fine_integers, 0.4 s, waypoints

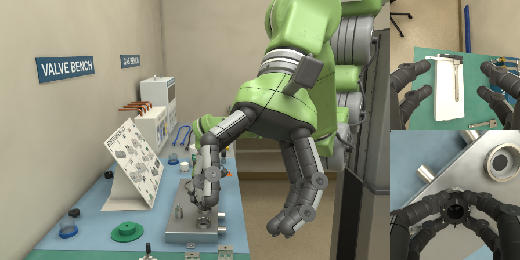R 436 55 921, 5 7 -100, 64 76 9, 13, tips 19 -14 146, 18 16 146, -18 17 146, -18 -16 146. L 365 690 1253, 32 55 -77, 93 -5 36, 61, tips 18 39 146, 18 -38 147, -18 -38 147, -18 39 147. Base. Camera 393 967 1407, 7 -97 -25, -100 -6 -3
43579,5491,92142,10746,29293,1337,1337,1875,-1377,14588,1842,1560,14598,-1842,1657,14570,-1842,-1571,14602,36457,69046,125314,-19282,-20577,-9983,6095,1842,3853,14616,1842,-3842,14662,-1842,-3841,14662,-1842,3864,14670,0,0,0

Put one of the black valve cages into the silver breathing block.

43606,5541,91948,10743,29290,1354,18,1879,-1334,14541,1842,1459,14549,-1842,1553,14518,-1842,-1478,14553,36478,69055,125304,-19284,-20584,-9984,6135,1842,3883,14636,1842,-3809,14670,-1842,-3809,14670,-1842,3809,14669,-2,8,3
